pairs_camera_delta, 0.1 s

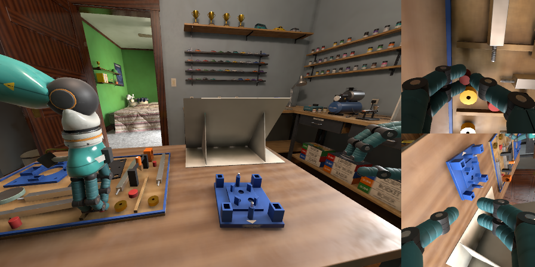R 312 54 256, -75 47 46, -55 -84 -3, 22, tips 0 -20 146, 12 19 146, -12 19 146. L -234 159 315, -1 95 30, -17 -29 94, 3, tips 0 10 145, 12 -11 147, -12 -10 147. Base. Head 19 17. Camera 286, 0 -96 -30

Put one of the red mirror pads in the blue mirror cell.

R: position x=+0 y=+0 z=+0 grip=-1 thumb thumb_x=+0 thumb_y=+0 thumb_z=-1 index index_x=+0 index_y=+0 index_z=+0 middle middle_x=+0 middle_y=+0 middle_z=+0 | L: position x=+8 y=-19 z=-6 rotation rx=-0.4 ry=+2.2 rz=+0.7 grip=-3 thumb thumb_x=+0 thumb_y=-6 thumb_z=-2 index index_x=+0 index_y=+5 index_z=-2 middle middle_x=+0 middle_y=+4 middle_z=-1 | base forward=+0 left=+0 turn_left=+0.0
